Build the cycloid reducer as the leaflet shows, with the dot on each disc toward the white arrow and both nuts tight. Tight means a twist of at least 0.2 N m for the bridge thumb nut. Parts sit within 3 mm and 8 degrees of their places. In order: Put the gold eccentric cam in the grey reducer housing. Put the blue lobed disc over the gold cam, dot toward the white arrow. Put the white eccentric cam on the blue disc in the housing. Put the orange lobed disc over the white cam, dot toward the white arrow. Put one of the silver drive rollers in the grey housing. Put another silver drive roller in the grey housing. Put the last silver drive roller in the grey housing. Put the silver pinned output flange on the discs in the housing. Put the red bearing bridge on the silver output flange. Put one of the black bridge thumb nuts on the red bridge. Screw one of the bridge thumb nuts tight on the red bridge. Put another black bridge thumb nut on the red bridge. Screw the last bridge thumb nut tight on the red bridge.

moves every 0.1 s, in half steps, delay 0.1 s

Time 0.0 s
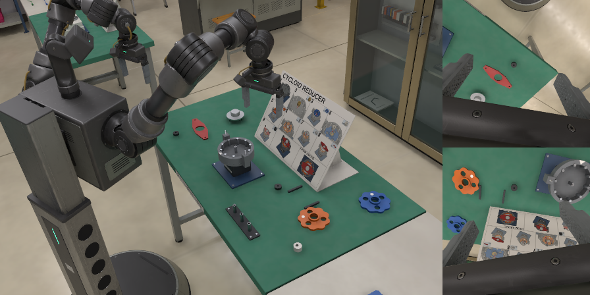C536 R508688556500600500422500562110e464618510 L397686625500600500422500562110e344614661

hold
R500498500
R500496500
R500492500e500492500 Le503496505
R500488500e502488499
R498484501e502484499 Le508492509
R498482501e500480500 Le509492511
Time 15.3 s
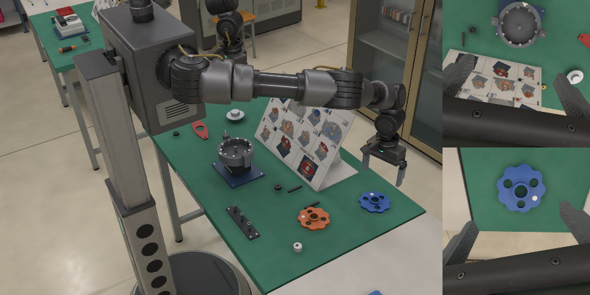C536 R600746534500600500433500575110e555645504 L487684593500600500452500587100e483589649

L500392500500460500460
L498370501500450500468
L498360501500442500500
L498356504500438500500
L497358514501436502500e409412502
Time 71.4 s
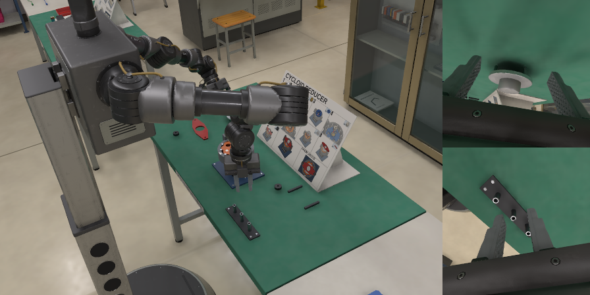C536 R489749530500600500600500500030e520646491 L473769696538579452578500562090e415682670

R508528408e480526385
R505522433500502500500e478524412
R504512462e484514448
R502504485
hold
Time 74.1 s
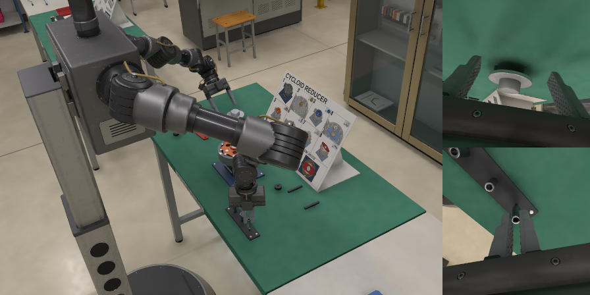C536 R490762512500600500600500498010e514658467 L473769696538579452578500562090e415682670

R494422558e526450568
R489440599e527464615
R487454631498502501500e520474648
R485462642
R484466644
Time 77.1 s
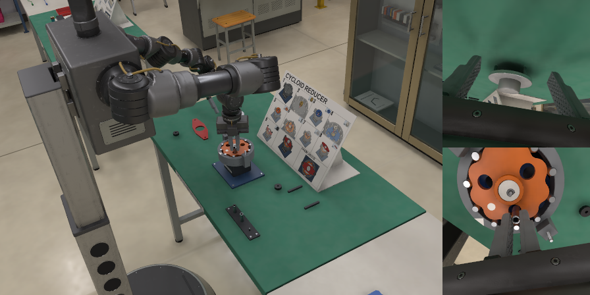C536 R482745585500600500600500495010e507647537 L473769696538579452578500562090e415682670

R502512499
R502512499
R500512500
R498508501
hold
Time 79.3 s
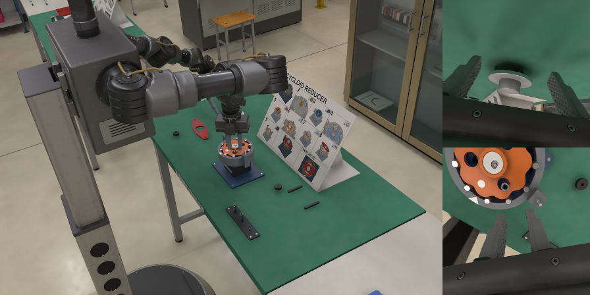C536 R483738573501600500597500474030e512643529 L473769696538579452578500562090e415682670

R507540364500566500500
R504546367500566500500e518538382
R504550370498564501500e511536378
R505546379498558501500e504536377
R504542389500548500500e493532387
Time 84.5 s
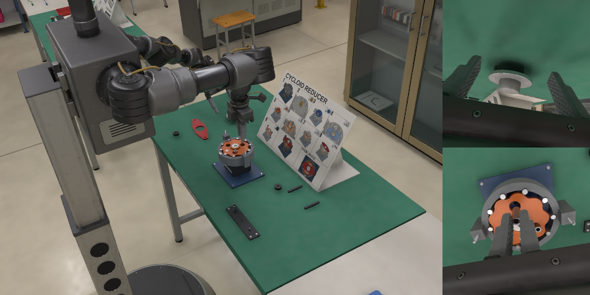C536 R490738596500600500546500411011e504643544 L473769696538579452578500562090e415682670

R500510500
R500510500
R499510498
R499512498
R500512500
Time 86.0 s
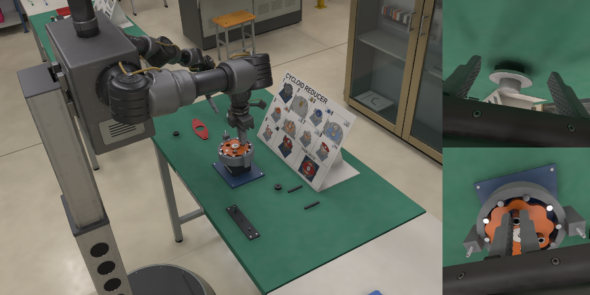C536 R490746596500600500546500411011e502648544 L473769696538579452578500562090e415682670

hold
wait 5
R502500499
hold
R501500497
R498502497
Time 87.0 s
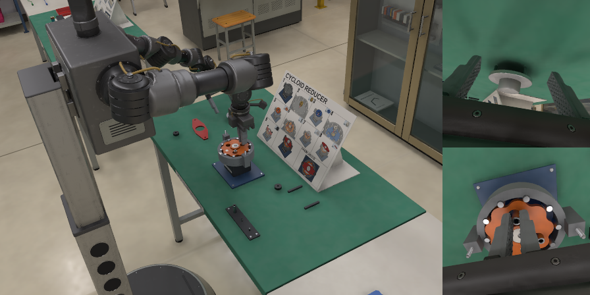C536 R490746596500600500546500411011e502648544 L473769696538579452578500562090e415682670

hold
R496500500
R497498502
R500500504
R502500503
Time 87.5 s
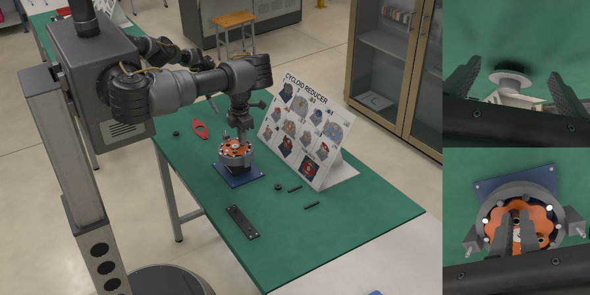C536 R489746596500600500546500411011e502648544 L473769696538579452578500562090e415682670

R504500500
R502500496
R500500493
hold
R498502501
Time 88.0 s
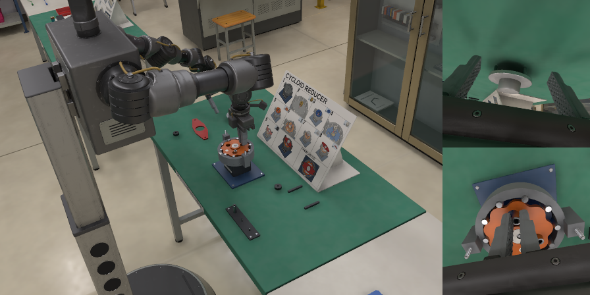C536 R490746596500600500546500411011e502648544 L473769696538579452578500562090e415682670

R498506504
R498510504
R500508500
hold
hold
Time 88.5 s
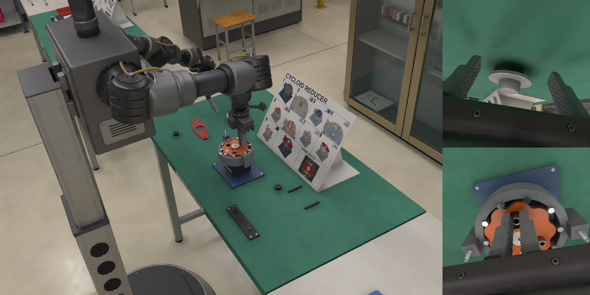C536 R490748597500600500546500411011e502649544 L473769696538579452578500562090e415682670

hold
hold
R500500500500500500514
R500500500500500500508
hold
hold
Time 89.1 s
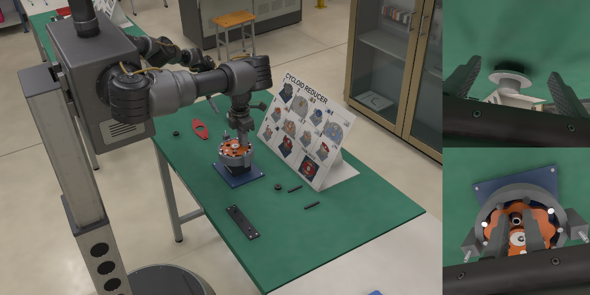C536 R490748596500600500546500411025e502649544 L473769696538579452578500562090e415682670

R500496500
R500478500
R499460494
R495448473500502500500
R488450444500504500512
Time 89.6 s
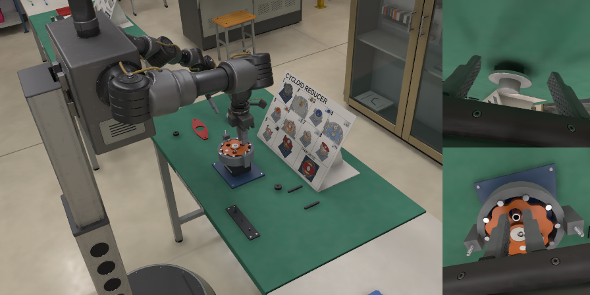C536 R490744596500600500546500411019e503646544 L473769696538579452578500562090e415682670

R484468404498506501500
R479490376498508501500
R476514364500510500500
R476532364500510500500e534526403
R476546367498510501500e525536404
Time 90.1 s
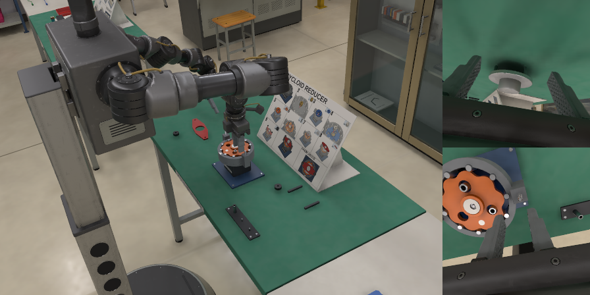C536 R485738572501600500541500409031e513644525 L473769696538579452578500562090e415682670

R474554372498510501500e516544405
R476556383498510501500e511548408
R480554392498508501500e504546412
R485542420e500536432
R489528445500502500500e498524452
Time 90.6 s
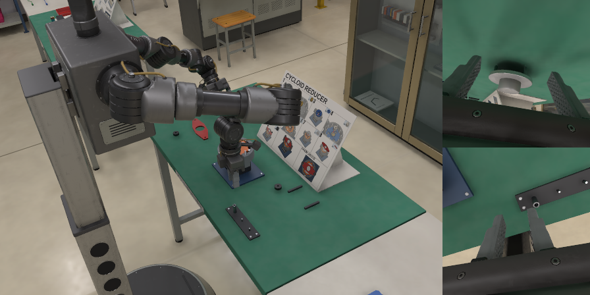C536 R480751542500600500533500406031e517654502 L473769696538579452578500562090e414682670

R494514475
hold
hold
hold
R502502499
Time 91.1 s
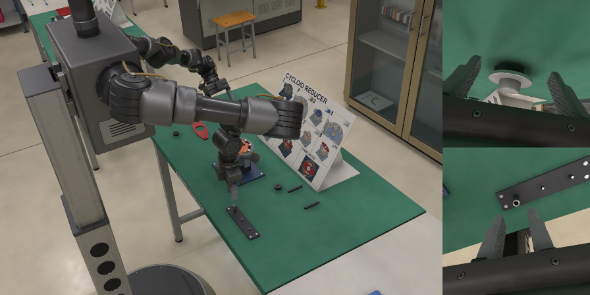C536 R478754534500600500533500405031e517658495 L473769696538579452578500562090e414682670

R502512499
R499526498
R497542499
R498554501
R500550500
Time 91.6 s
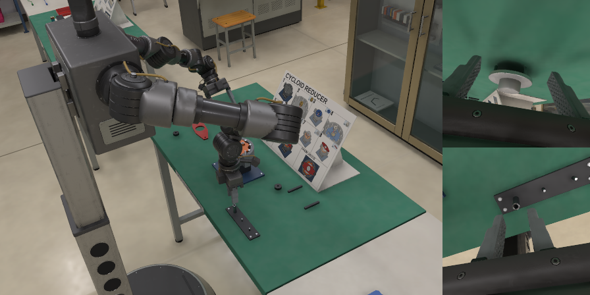C536 R478759534500600500533500405031e516661495 L473769696538579452578500562090e414682670

R500538500
R500518500
R499506498500500500469
hold
hold
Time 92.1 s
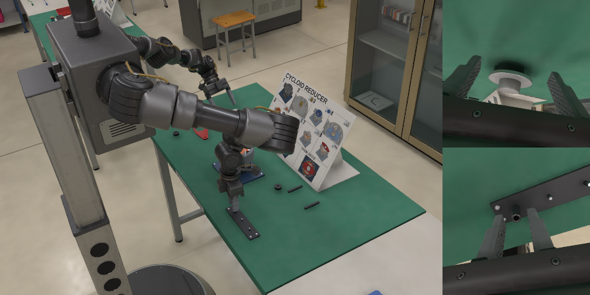C536 R478767534500600500533500405031e514667494 L473769696538579452578500562090e414682670

hold
hold
hold
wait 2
R500482500
R500460500500502500500
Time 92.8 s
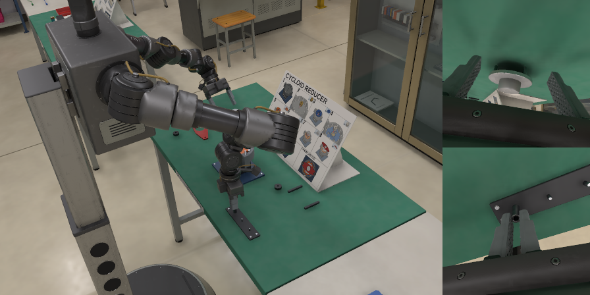C536 R478767534500600500533500405010e514667494 L473769696538579452578500562090e414682670

R499436503500504500500
R499420513500508500500e519442523
R497420544500520500500e514438557
R496428580498532501500
R495442609498544501500
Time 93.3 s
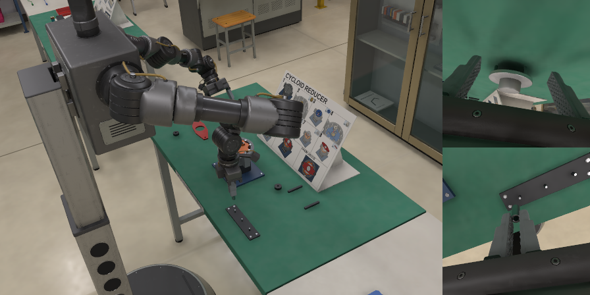C536 R478752538500600501526501403010e517656499 L473769696538579452578500562090e415682670

R495448624500550500500e484444618
R493454629500554500500e477442621
R493456629500556500500
R493462629500556500500e461466600
R493468629502552499500e454460600
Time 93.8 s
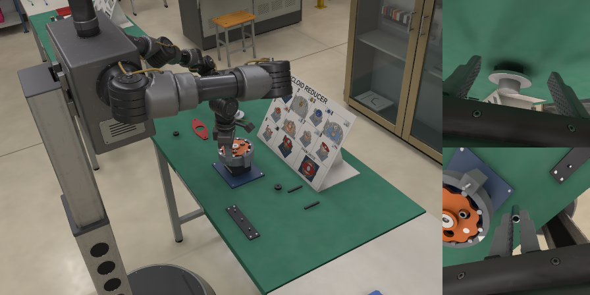C536 R477738571500600499477499403010e510642532 L473769696538579452578500562090e415682670

R495482621502544499500e450476590
R495496609502538499500e451498576
R497516570500526500500e462516549
R498526534502514499500
R501522509
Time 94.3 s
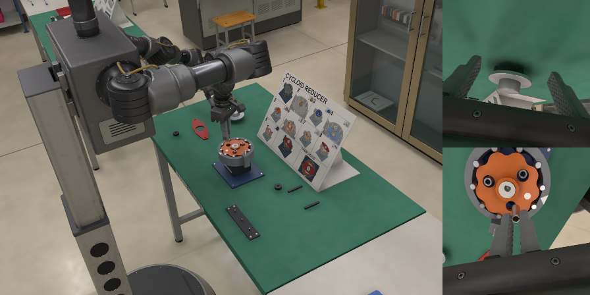C536 R475735596500600499448499415010e501640548 L473769696538579452578500562090e415682670

hold
hold
hold
hold
R500502500
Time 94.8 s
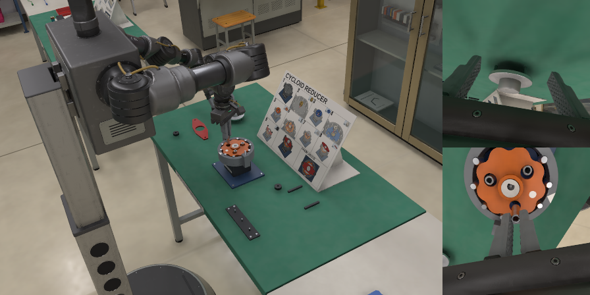C536 R476738597500600500446500416010e500642549 L473769696538579452578500562090e415682670

R502506499
R501510497
R499510498
R500510500
R500510500
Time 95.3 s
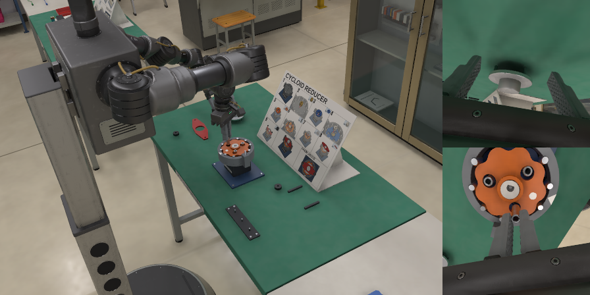C536 R476740597500600500446500416010e500644549 L473769696538579452578500562090e415682670

R500512500
R500512500
R500510500
R499510498
R499512498
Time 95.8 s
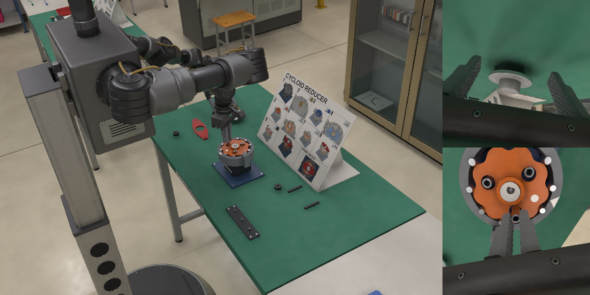C536 R476743597500600500446500416010e499645549 L473769696538579452578500562090e415682670

R500512500
R500510500
R500510500
R500512500
R500512500
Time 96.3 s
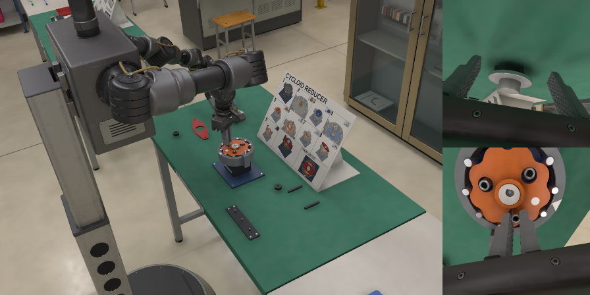C536 R476746597500600500446500416010e499648549 L473769696538579452578500562090e415682670

R500508500
hold
hold
R499500498
hold
L501498502e500490504
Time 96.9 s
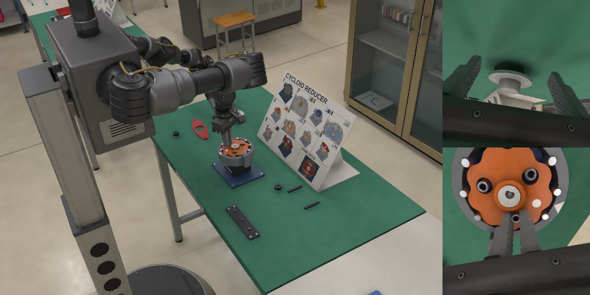C536 R476748597500600500446500416010e498649549 L473769696538579452578500562090e415682670

L504492500505498504500e506452532
L507480493510498508500e503424550
L512472481518502514467
L517474471530504526500
L524480464540502534500
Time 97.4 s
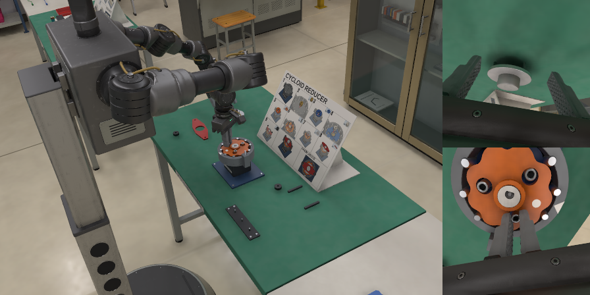C536 R476748597500600500446500416010e498649549 L475766695535584457578500563085e415670678

L528488461544500536500
L529500460544500536500
L529508463542502533500
L525516468534502528500
L513526483520500516500
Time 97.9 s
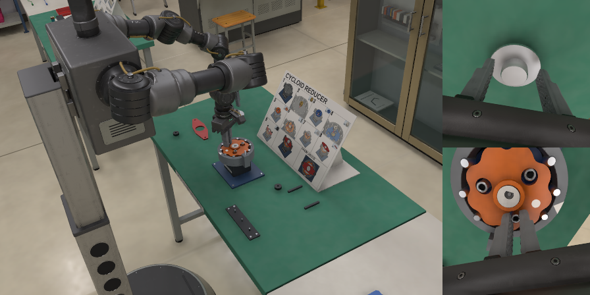C536 R475748597500600500446500416010e498649549 L481764686507599490578500562057e428659673

L505528492510498508500
L498518501
R498500501498500501514 L500506500502500499460
R500500500498500501508 L500500500500500500460
L502500499500500500460
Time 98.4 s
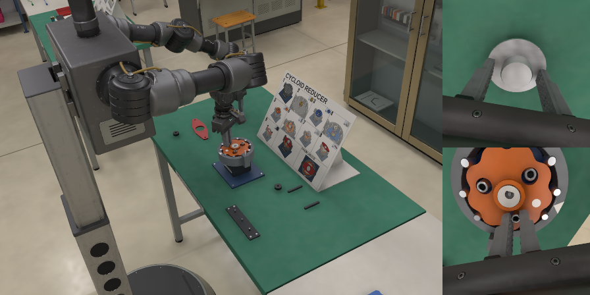C536 R476748597500600500446500416010e498649549 L483769684500600500578500562052e436664663

L502500499500500500460
hold
hold
hold
hold
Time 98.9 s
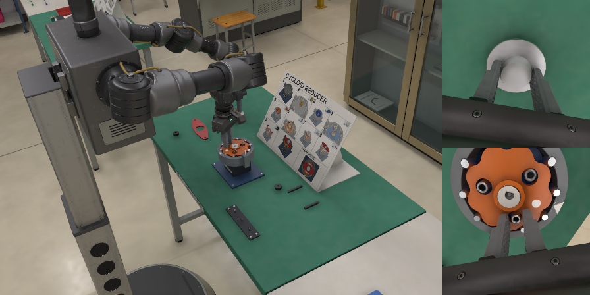C536 R476748597500600500446500416018e498649549 L483769684500600500578500562039e436664663

R500482500 L500480500
R503462498 L501456494500502500500
R522446493502490499500 L503432475500510500500
R546448483500478500528 L505424445500520500500
R582466470500464500500 L514426409500532500500e501430521
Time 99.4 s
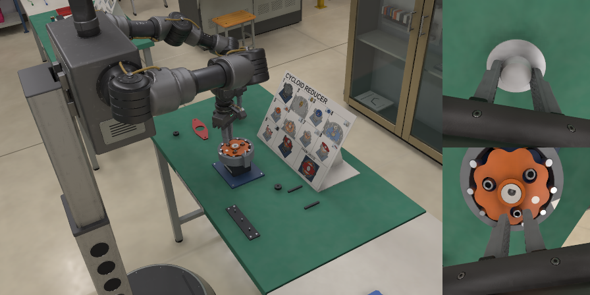C536 R477741597500600500448500415018e500644548 L483762682500600500580500560039e434657669

R609492455501454502500 L519434380500540500500e516436499
R617522438501448502500 L522444361498544501500
R608546423500444500500e536500437 L522448359499548503500
R586564415500442500500 L519452361499550503500
R572572412502444499500 L517450362500552500500
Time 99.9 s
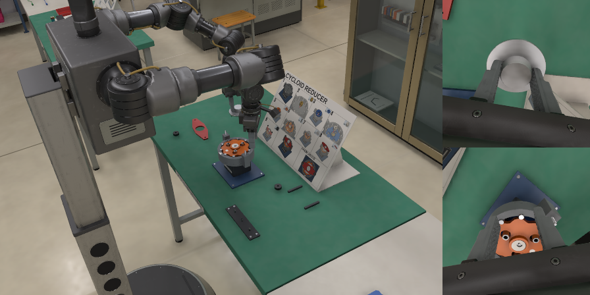C536 R502742585499600500485500401046e510639534 L488746653500600500595500530039e438643668

R559576413502450499500 L514454359500550500500
R552572420502458499500e517554437 L511456359500550500500
R539554438499470498500e510556444 L498464357498548501500e546470426
R526536458499480498500 L484472361498546501500
R512518481 L467486368500542500500
